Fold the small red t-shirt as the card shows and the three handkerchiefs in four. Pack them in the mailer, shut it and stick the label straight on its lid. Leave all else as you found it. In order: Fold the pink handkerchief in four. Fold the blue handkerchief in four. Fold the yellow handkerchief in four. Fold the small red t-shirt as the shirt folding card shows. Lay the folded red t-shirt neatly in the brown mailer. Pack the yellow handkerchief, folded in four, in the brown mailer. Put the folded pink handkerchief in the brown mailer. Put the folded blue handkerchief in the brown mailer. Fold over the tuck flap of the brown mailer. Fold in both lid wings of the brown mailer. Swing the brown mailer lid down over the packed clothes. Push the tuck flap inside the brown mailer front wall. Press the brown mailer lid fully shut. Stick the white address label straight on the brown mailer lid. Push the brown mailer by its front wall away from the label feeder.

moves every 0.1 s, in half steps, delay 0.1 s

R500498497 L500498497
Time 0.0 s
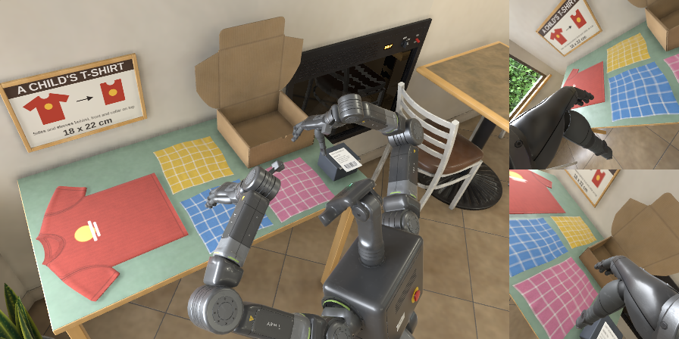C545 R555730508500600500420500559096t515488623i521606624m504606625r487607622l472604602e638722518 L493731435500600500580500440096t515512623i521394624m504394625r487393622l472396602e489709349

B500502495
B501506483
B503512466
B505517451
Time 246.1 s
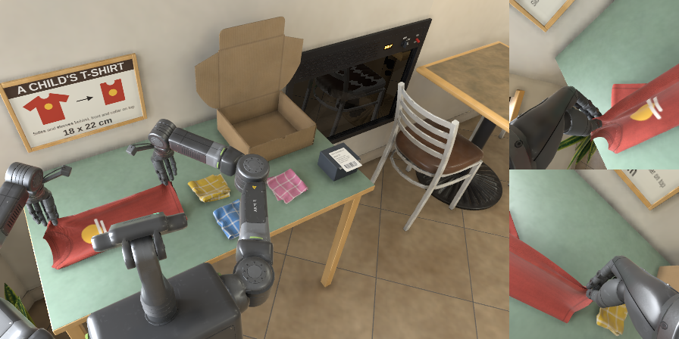C545 R433759488519593468453537580000t515538625i521550626m504550625r487547622l472549610e509715455 L355759442519593468547463420000t515462626i522448626m504448625r487453622l473451610e343722361

R518460469511500506500 L518462469511500506500
R519464467511500506500 L519464464511500506500
R521466466512500508500 L521464463511500506500
R523466462512500508500e542484493 L523466462511500506500e484486466
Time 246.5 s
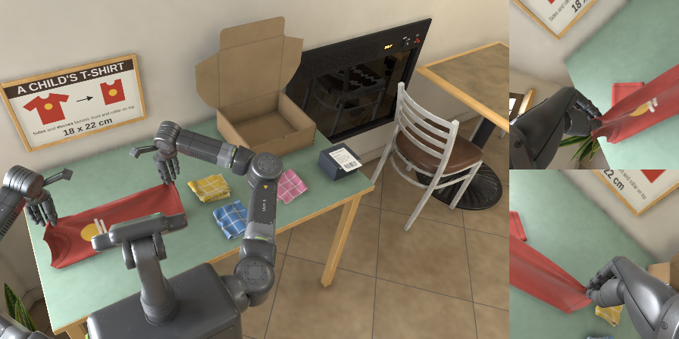C545 R437752481514596477451527583000t515538625i521550626m504550625r487547622l472549610e518712455 L359751435514596477549473417000t515461625i522448626m504448625r487453622l473451610e339720354

R523468459511500506500 L523468462512502508500e484486463
R523472459511500506500 L523472462511502506500
R524474461511498506500 L524474461511500506500
R523480462511498506500 L524482461510500505500
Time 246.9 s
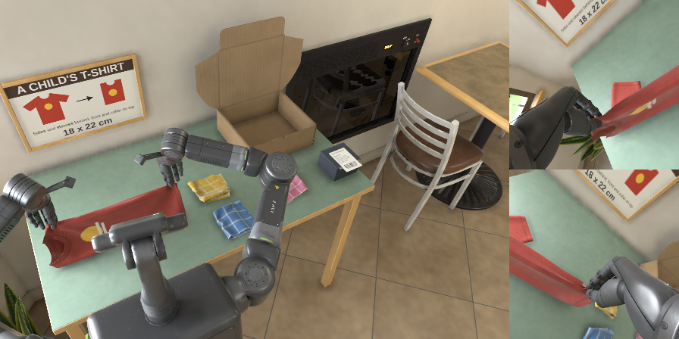C545 R441746473509599485450517585000t515538625i521550626m504550625r487547622l472549610e527710453 L364746427509598485550483415000t515461625i522448626m504448625r487453622l473451610e336718346

R523484462508500506500 L523484462510500505500
R521488463507500505500 L519488464508500503500
R521488466505500503500 L519488464507500505500
R521490466505500503500 L518490466505500503500
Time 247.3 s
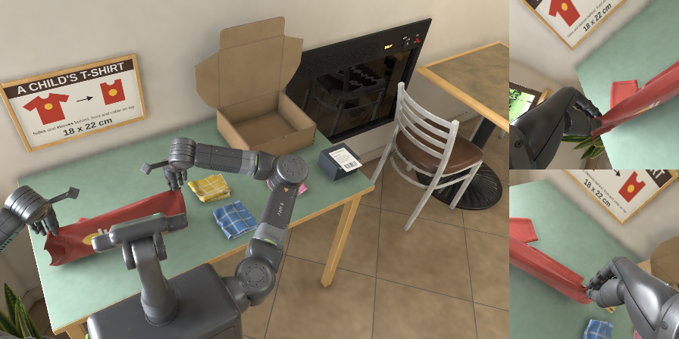C545 R446743466505600491449510586000t515538625i521551626m504550625r487547622l472549610e534709451 L368743420505600492551490414000t515461625i522448626m504448625r487453622l473451610e334717341

R519492467505500503500 L518492469505500503500
R516494470505500503500 L519494470504500502500
R516494473504500502500 L518494471504500502500
R516496476504500502500 L515496474503500503500
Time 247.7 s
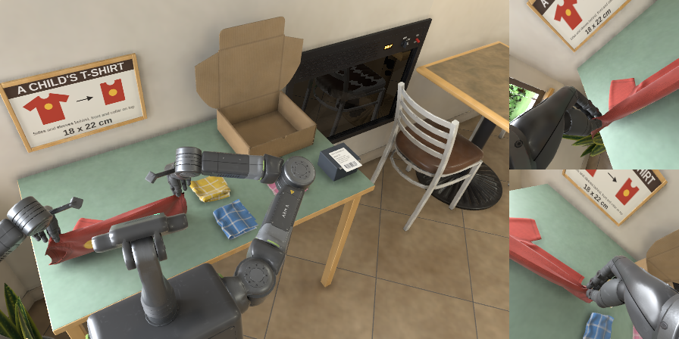C545 R449742460503600496449505586000t515538625i521551626m504550625r487547622l472549610e538709449 L372742414503600496551495414000t515461625i522448626m504448625r487453622l473451610e333717337

R513496478 L513496478503500503500
R508498485501500502500 L508498488
L503498495
hold
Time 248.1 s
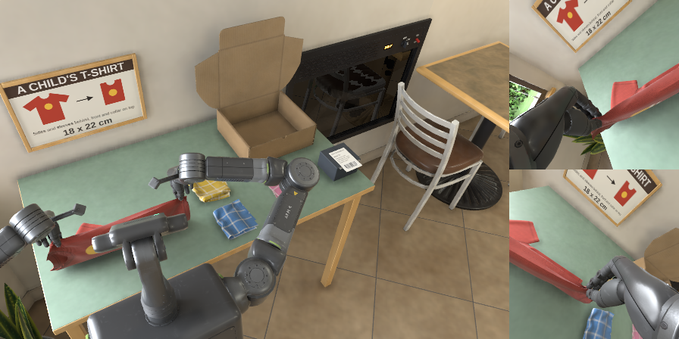C545 R451742457502600497449503586000t515538625i521551626m504550625r487547622l472549610e540710449 L373742411502600497551496414000t515461625i522448626m504448625r487453622l473451610e333717336

hold
hold
hold
R500498500 L500496500
R498498501 L498498501
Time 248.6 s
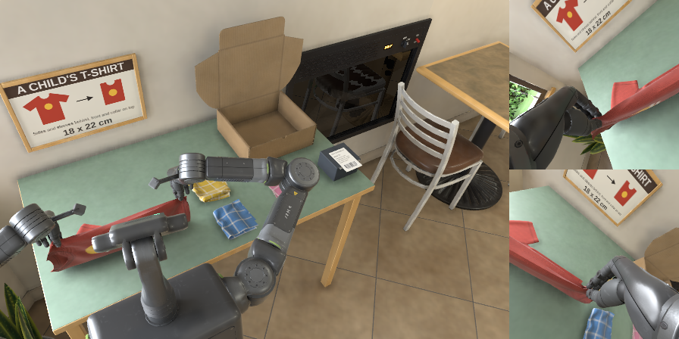C545 R451742457502600497449504586000t515538625i521551626m504550625r487547622l472549610e540710449 L373742411502600497551496414000t515461625i522448626m504448625r487453622l473451610e333717336

hold
hold
hold
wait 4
R497498505499500498500e496492501 L497496505499500498500e501492502
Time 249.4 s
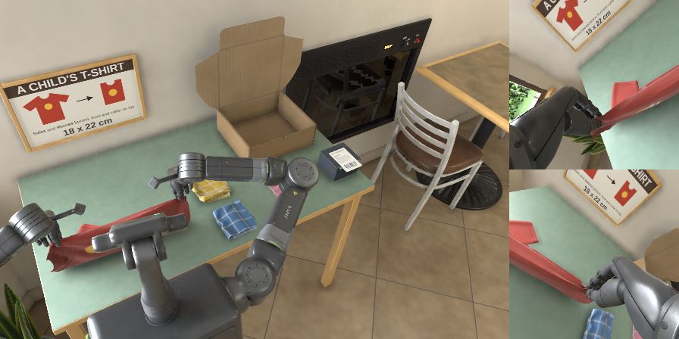C545 R451742458502600497449504586000t515538625i521551626m504550625r487547622l472549610e539710449 L373742412502600497551496414000t515461625i522448626m504448625r487453622l473451610e333717336

R492498515495500497500 L492498515496500498500
R487496522493500495500 L489498520495500497500
R486498523493500495500 L487500522493500495500
R486500523493500495500 L484500524492500494500
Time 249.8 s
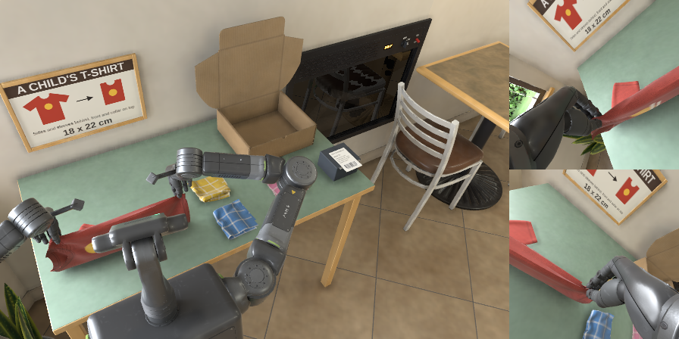C545 R449742461504600493449508586000t515538625i521551626m504550625r487547622l472549610e536709450 L371742415504600493551492414000t515461625i522448626m504448625r487453622l473451610e334716339

R485500526493500495500 L485500526490500495500
R482500529490500495500 L485502529490500495500
R484504530489500494500 L482504531490500495500
R482510531489500494500 L479510531489500494500
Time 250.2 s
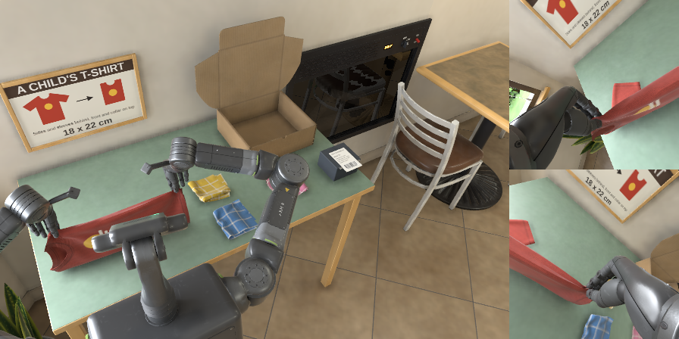C545 R445743467508599486450516585000t515538625i521550626m504550625r487547622l472549610e530709452 L368743421509599486550484415000t515461625i522448626m504448625r487453622l473451610e336716344

R481514533488500492500 L479514531488500492500
R481516533486500493500 L482520531488500492500
R479520531486500493500 L482522531488500492500
R481524530488500492500 L481522530488500492500
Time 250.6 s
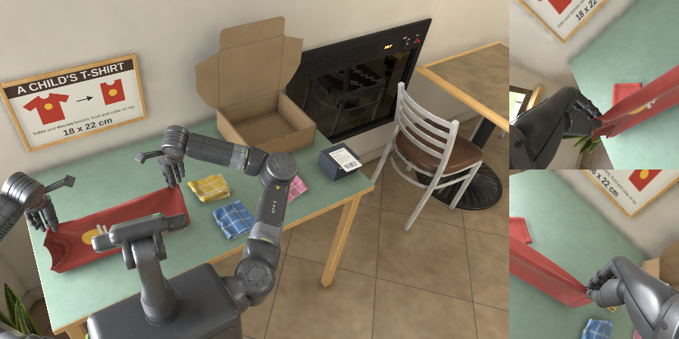C545 R441747474514596476451528583000t515538625i521550626m504550625r487547622l472549610e522710454 L363747428514596477549473417000t515461625i522448626m504448625r487453622l473451610e338718351

R484526530488500492500 L481524530488500492500
R484526527488500492500e461506504 L484526527489500494500
R484528527489502494500e459504504 L485528526488500495500
R484528524489502494500 L484530524488500495500
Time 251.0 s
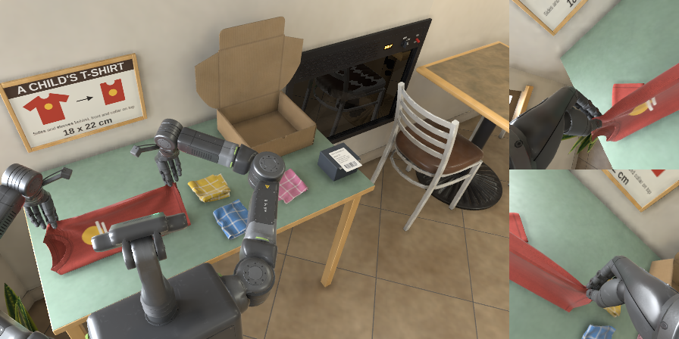C545 R437752480520592467453539579000t515538625i521550626m504550625r487547622l472549610e514711455 L360752434520592468547462420000t515461625i522448626m504448625r487453622l473451610e341719358

R486530523489500494500 L486530523489500494500
R487528522492500494500 L489528520492500494500
R489526518493500495500 L490526519493500495500
R492526515495500497500 L490526516495500497500
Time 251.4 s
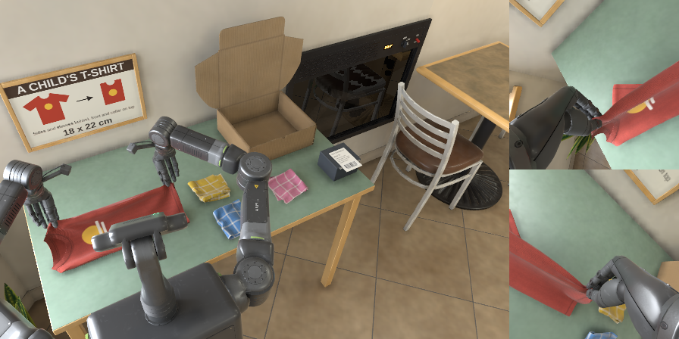C545 R434759486524588460455547576000t515538625i521550626m504550625r487547622l472549610e506714455 L357759439524588460545453424000t515461625i522448626m504448625r487453622l473451610e345722364

R492524515495500497500 L491524514495500497500
R493524514 L492524512496500498500
R494522511497500497500 L494522511496500498500
R494518508497500497500 L494518508
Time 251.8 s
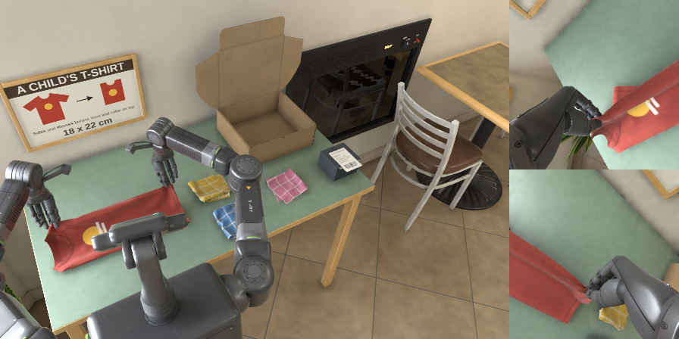C545 R433765489526586456456551574000t515538625i521550626m504550625r487547622l472549610e500717455 L355765443526586456544449426000t515461625i522448626m504448625r487453622l473451610e348724368

R495514507496500498500 L495514507499500498500
R497508503 L497508503
hold
hold
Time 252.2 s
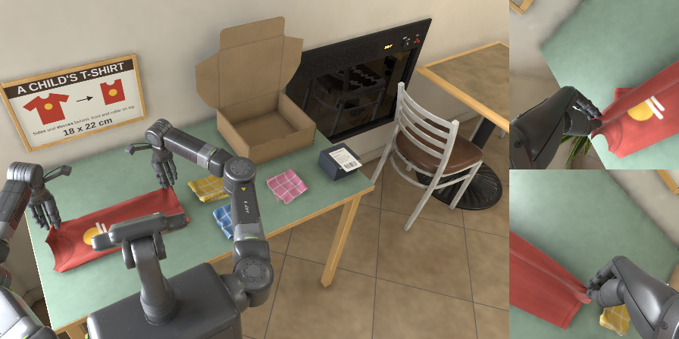C545 R431768490527585454457553573000t515538625i521550626m504550625r487547622l472549610e498718455 L354768444527585455543448426000t515461625i522448626m504448625r487453622l473451610e349725369

R503498497
hold
R502498499
hold
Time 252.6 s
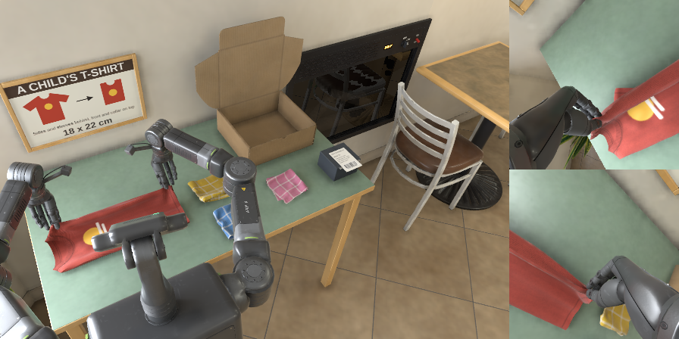C545 R432768490527585454457553573000t515538625i521550626m504550625r487547622l472549610e498718455 L354768444527585455543448426000t515461625i522448626m504448625r487453622l473451610e349725369

hold
hold
R502504496 L502504499497500500500e507494508
R503510497499500498500 L502510499496500498500
R502516499497500497500 L502514499496500498500
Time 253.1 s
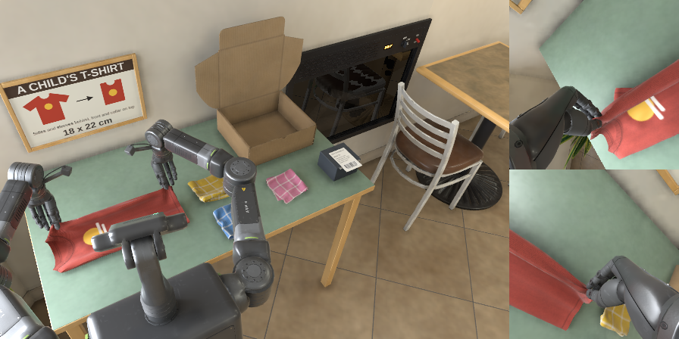C545 R432769490527585454457553573000t515538625i521550626m504550625r487547622l472549610e498719455 L354769444527585454543447427000t515461625i522448626m504448625r487453622l473451610e350724370

R502516499496500498500 L502516499496498498500
R502516499 L500518500496498498500
R500516500499500498500 L497516503
R497518505 L495516507
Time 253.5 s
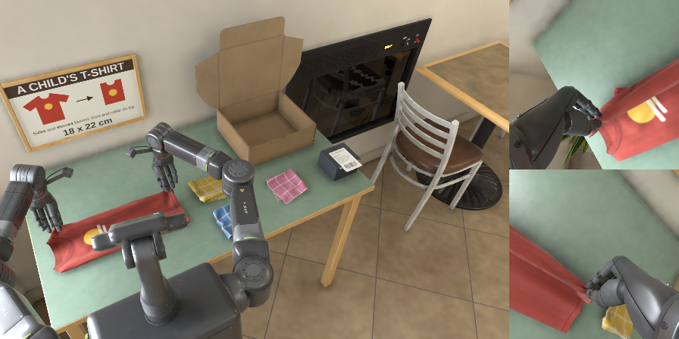C545 R432773490528583452458555572000t515538625i521550626m504550625r487547622l472549610e496721455 L354773445529583452543444429000t515461625i522448626m504448625r487453622l473451610e351726372

R494516511 L492516512
R490516516 L489516515
R489516518 L490516516
R489516515 L492516515
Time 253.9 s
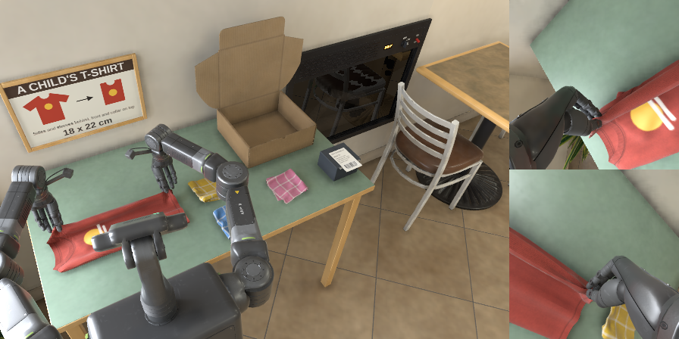C545 R430777494529583452458556572000t515538625i521550626m504550625r487547622l472549610e491723454 L351777448529583452543444429000t515461625i522448626m504448625r487453622l473451610e355727375

R491514514 L492514515
R492512515 L491512514
R492512512 L492512512
R494512511 L494512511
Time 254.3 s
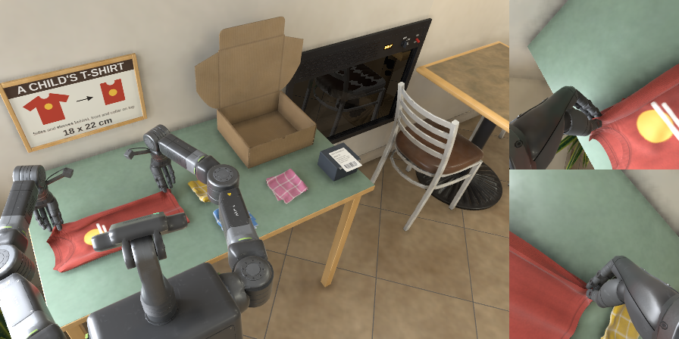C545 R427781497529583452458556572000t515538625i521550626m504550625r487547622l472549610e484725452 L349780452529583452543444429000t515461625i522448626m504448625r487453622l473451610e360728380

R494510511 L494510508
R494508508 L495506507
R497506505 L497504505
L498502501
